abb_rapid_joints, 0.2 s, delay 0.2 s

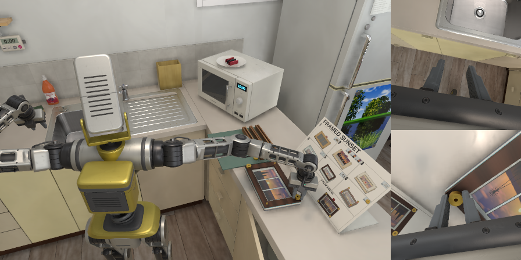R joints 64 64 107 48 -77 -88 -97, 54 -768 50, 0 0 -100, 28 96 0, 23. L joints 64 117 -38 133 99 -79 39, 306 422 285, 47 13 -87, 26 -96 0, 40. Torso joints 477. Base. Camera -698 -303 1007, 80 -1 -60, -2 -100 -1
T_ROB_R: MoveAbsJ [64.3,63.6,106.6,48.2,-77.2,-87.7,-97.4], vmax, fine, tool0;
T_ROB_R: g_MoveTo 23.5;
T_ROB_L: MoveAbsJ [64.2,117.1,-38.4,132.9,99.5,-78.9,39.0], vmax, fine, tool0;
T_ROB_L: g_MoveTo 39.9;
Set_torso [476.7];
Set_base [0.0,0.0,0.0];

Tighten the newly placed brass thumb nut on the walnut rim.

T_ROB_R: MoveAbsJ [65.5,63.8,106.9,47.9,-78.8,-87.0,-42.5], vmax, fine, tool0;
T_ROB_R: g_MoveTo 17.9;
T_ROB_L: MoveAbsJ [64.2,117.2,-38.6,133.0,99.4,-78.8,39.1], vmax, fine, tool0;
Set_base [-0.3,0.0,0.0];
